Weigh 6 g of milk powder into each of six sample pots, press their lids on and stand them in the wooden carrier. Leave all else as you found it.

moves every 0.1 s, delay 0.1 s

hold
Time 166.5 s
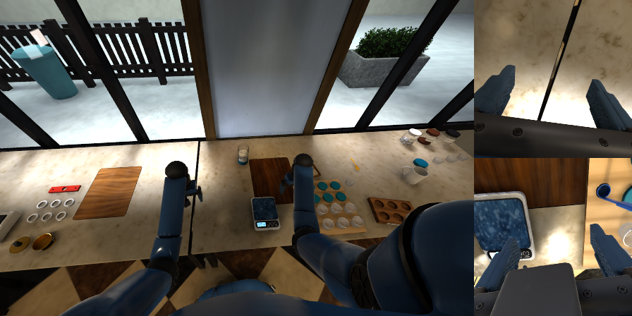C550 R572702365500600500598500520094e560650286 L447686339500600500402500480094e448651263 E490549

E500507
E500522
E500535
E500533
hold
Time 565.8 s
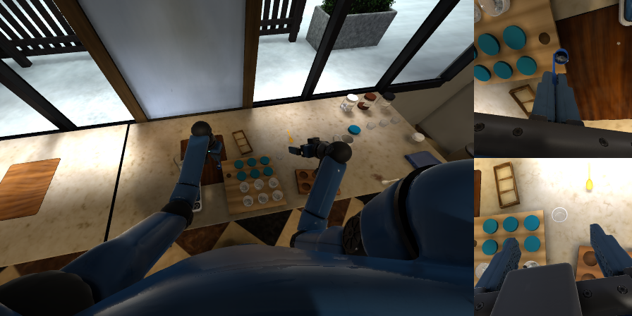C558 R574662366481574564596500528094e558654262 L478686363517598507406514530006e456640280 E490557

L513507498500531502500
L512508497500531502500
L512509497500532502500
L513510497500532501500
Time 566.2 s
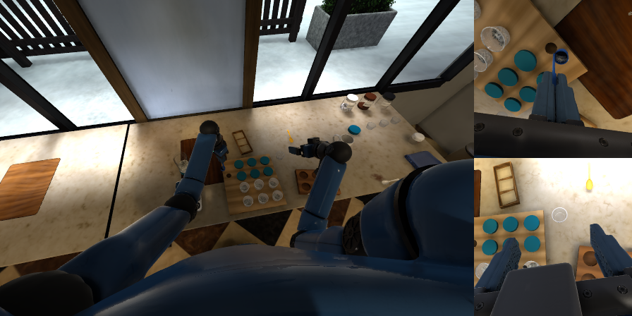C558 R574662366481574564596500528094e558654262 L484690362514599498430512570006e459636284 E490557

L513512497500531500500
L512513496500529500500
L510510497501523500500
L506506498501516500500
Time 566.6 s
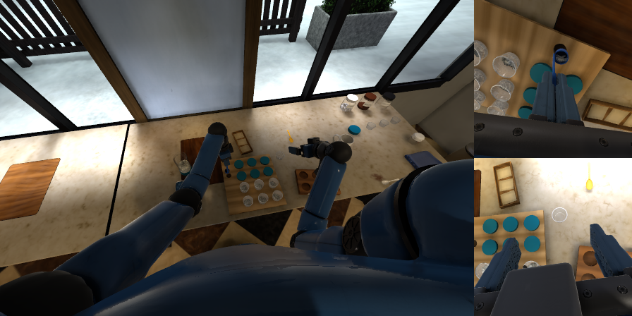C558 R574662366481574564596500528094e558654262 L489695361512599492464512593006e463633288 E490557

L502503499500508500500
L501501500500503500500
L500500500
hold
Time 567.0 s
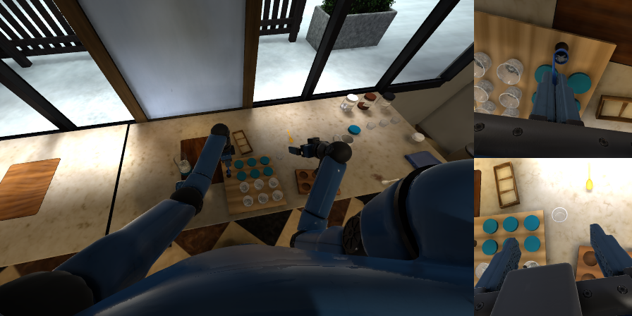C558 R574662366481574564596500528094e558654262 L490697360511599491479511597006e464632288 E490557

hold
hold
hold
L500506499
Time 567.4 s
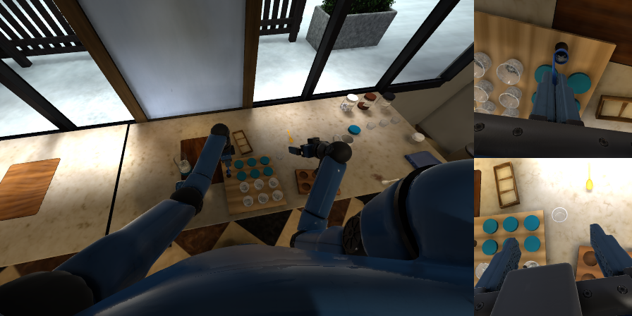C558 R574662366481574564596500528094e558654262 L490697360511599491479511597006e464632288 E490557

L500512499
L501515499
L501516500
L500513500
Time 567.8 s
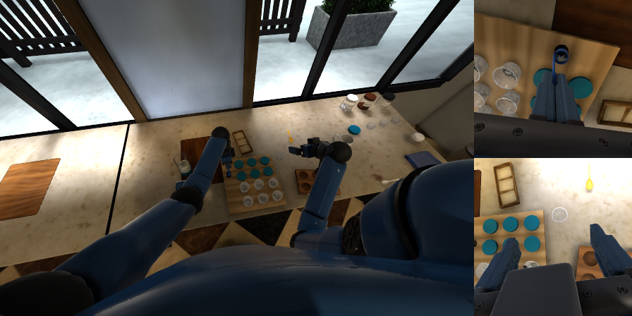C558 R574662366481574564596500528094e558654262 L490701360511599491479511597006e464632289 E490557

L500510500
L500508500
L500507500
hold
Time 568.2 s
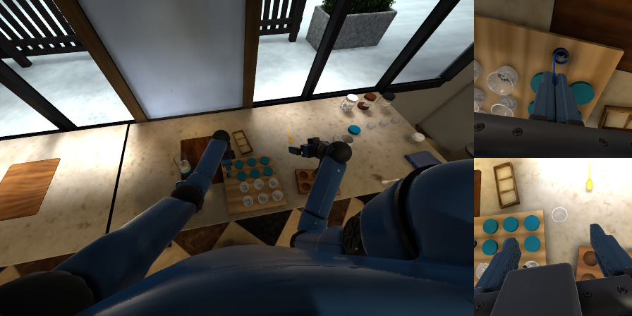C558 R574662366481574564596500528094e558654262 L490706360511599491479511597006e464631290 E490557

hold
hold
hold
hold
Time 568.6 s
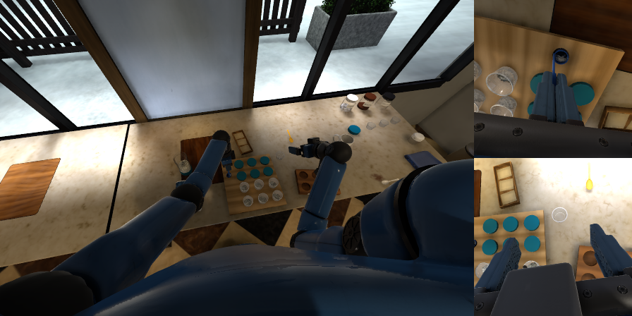C558 R574662366481574564596500528094e558654262 L490707360511599491479511597006e464630290 E490557

L500500500
hold
hold
hold
L500500500500500500524
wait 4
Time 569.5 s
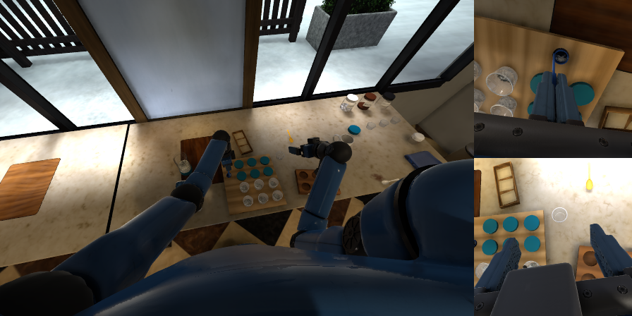C558 R574662366481574564596500528094e558654262 L490707360511599491479511597006e464630290 E490557

hold
L500499500500500500520
L499494500
L499488501
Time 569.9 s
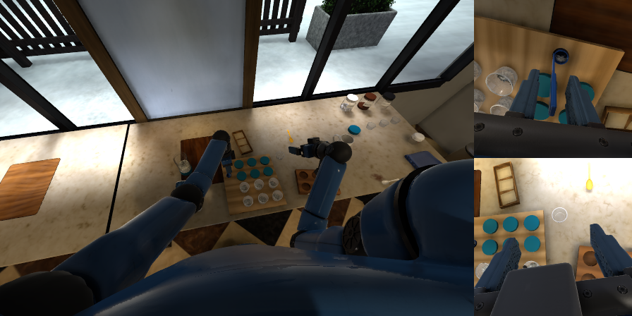C558 R574662366481574564596500528094e558654262 L490707360511599491479511597043e464630290 E490557

L497477502
L495466502500499500540
L489466500503494499540
L482472497506487497531
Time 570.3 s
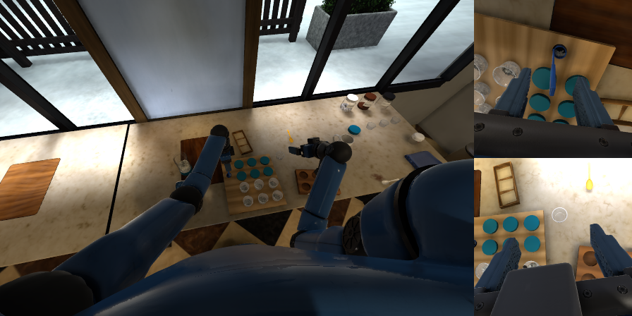C558 R574662366481574564596500528094e558654262 L489697361511599491478511597063e463632289 E490557

L475478494508481496500
L470481492509477496500
L468483491510475495500
L468484492510475495500
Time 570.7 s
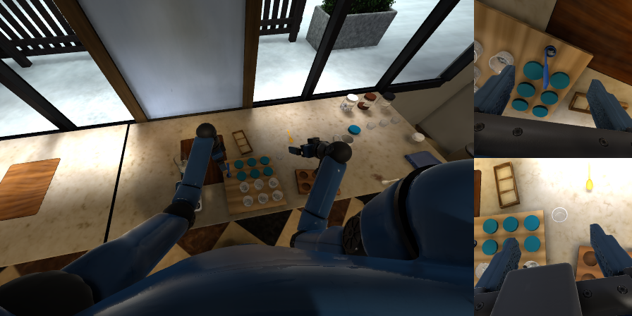C558 R574662366481574564596500528094e559654262 L479686359516599506454502589094e457641277 E490557

L468484492510475495500
L468483492510475495500
L467483493510475496500
L467482492510476496500
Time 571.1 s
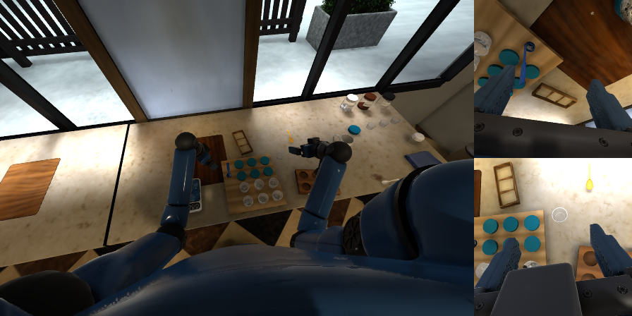C558 R574662366481574564596500528094e558654262 L465679355517594528424494564094e451649263 E490557

L467482492510476495500
L467483492510476495500
L466483492510476496500
L466482491511475496500
